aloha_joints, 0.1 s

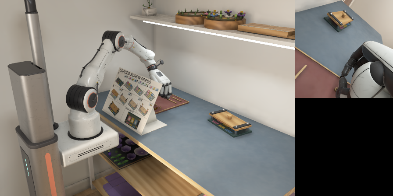R joints -24 47 73 -64 97 98, 682 130 73, 0 -3 -100, -1 -100 3, 0, tips 25 50 155, 26 78 157, 9 63 92, -14 60 81, -31 59 74. Torso joints 517. Base. Camera -477 -1168 799, 57 72 -38, 78 -62 -1
[-0.422, 0.813, 1.280, -1.126, 1.688, 1.705, 0.00, 0.025, 0.050, 0.155, 0.026, 0.078, 0.157, 0.009, 0.063, 0.092, -0.014, 0.060, 0.081, -0.031, 0.059, 0.074, 0.517, 0.000, 0.000, 0.000]

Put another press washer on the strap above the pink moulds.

[-0.345, 0.788, 1.317, -1.138, 1.615, 1.680, 0.00, 0.025, 0.054, 0.153, 0.027, 0.074, 0.155, 0.009, 0.063, 0.092, -0.014, 0.060, 0.081, -0.031, 0.059, 0.074, 0.516, 0.000, 0.000, 0.000]
